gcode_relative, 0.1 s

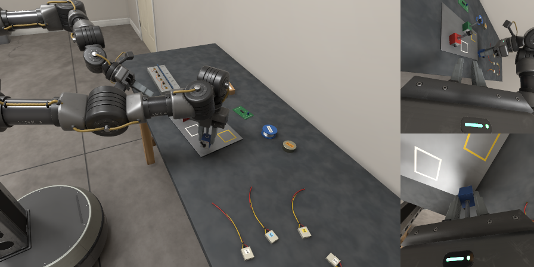R 702 -410 56, -6 -4 -100, 65 -76 -1, 30. L 595 -182 125, 64 -59 -49, -16 -73 67, 20. Camera 388 -892 605, 38 63 -68, 87 -48 4

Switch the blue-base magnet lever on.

T1 G91 G1 X1.2 Y9.8 Z-0.7 A0.1 B0.0 C-3.8 S20.0
T2 G91 G1 X1.3 Y-2.2 Z-2.8 A-3.0 B1.5 C1.7 S19.6
